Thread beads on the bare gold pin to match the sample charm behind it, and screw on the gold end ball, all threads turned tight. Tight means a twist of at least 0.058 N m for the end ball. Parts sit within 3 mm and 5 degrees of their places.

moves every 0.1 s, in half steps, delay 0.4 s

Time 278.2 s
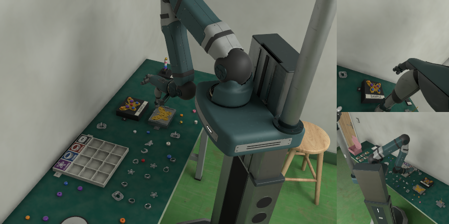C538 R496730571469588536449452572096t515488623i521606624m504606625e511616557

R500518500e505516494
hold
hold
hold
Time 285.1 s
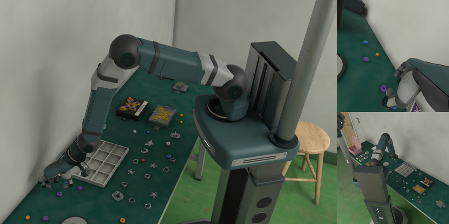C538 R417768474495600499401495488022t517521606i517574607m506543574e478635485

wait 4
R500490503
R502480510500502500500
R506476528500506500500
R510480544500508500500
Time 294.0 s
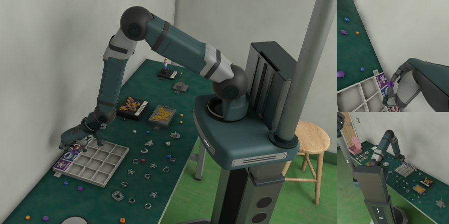C538 R429753512492598515400492496010t517524606i519554608m506543572e486618507

R569496598497532500500
R569498598497532503500
R569498598497532503500
R571498600499534502500
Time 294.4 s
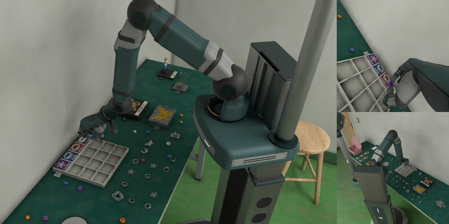C538 R443752531494599514402492516010t517524606i519554608m506543572e491615520

R571496600499534502500
R572496598497534503500
R571496597497534503500
R571496597499534502500
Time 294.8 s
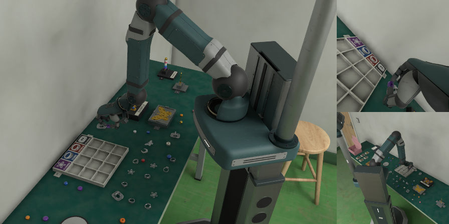C538 R456752550495599513408491539010t517524606i519554608m506543572e498614532

R572496598499532502500
R572496598499532502500
R572496598500532503500
R573496597499532504500
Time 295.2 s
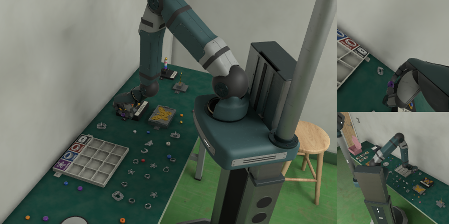C538 R470751570496599511421490560010t517524606i519554608m506543572e507614544

R572496595499530504500
R573496597500530503500
R573496597500528503500
R573496597500528503500
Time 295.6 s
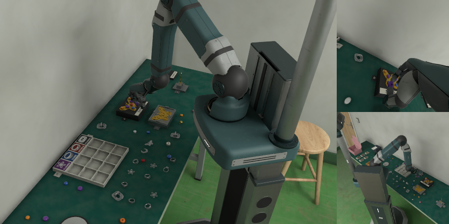C538 R484750589496599511436489576010t517524606i519554608m506543572e517614553

R572496595500526503500
R572496595499524502500
R572496595497522500500
R572494595496520499500
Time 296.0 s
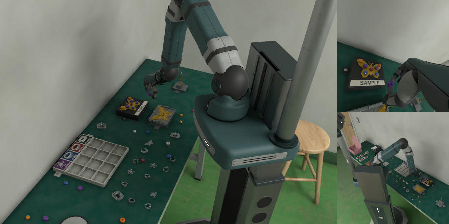C538 R498750608496599511454488588010t517524606i519554608m506543572e528615560

R573496594496518499500
R573496594497518497500
R570496591498516499500
R567496586498514499500
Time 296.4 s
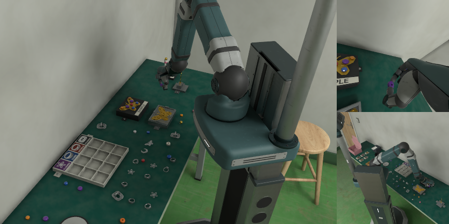C538 R512749628497599510470490595010t517524606i519554608m506543572e537618566

R557496575497512500500
R547496559497510500500
R534496544498506499500
R524498528500504500500
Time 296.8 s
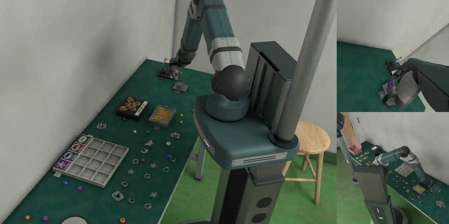C538 R526748647498600507481493598010t517524606i519554608m506543572e545623571

R514500514500502500500
R505500504
hold
hold
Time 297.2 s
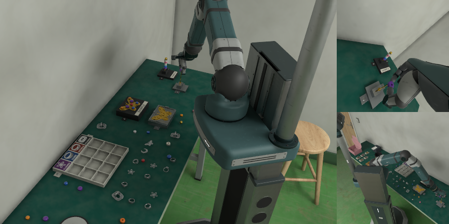C538 R534747658499600505487495599010t517524606i519554608m506543572e549627573

hold
hold
hold
R496508505
R494514508
